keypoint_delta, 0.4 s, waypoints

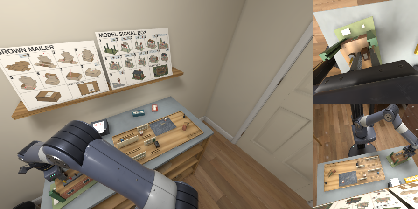R -483 658 249, 1 100 0, -65 1 76, 26. Base. Camera 755, 0 62 79, 100 0 0

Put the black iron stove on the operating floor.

R503455502 B500500500
